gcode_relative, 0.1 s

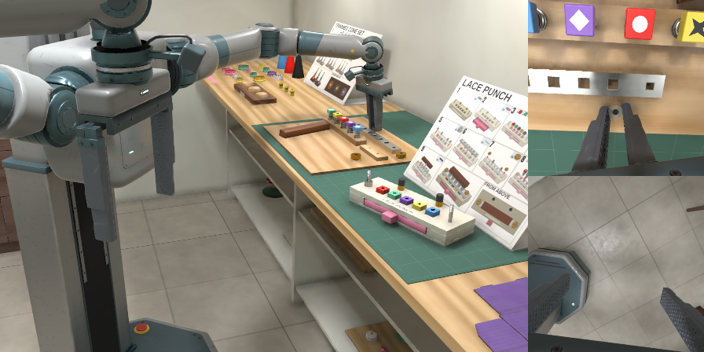R 400 -449 1073, 0 0 -100, 0 -100 0, 128. L 508 776 827, 10 12 -99, -76 65 0, 18. Base. Camera 774 -987 1382, -32 86 -39, 94 35 0

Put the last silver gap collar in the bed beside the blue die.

T2 G91 G1 X0.8 Y-2.7 Z9.7 A0.0 B0.0 C0.0 S0.0
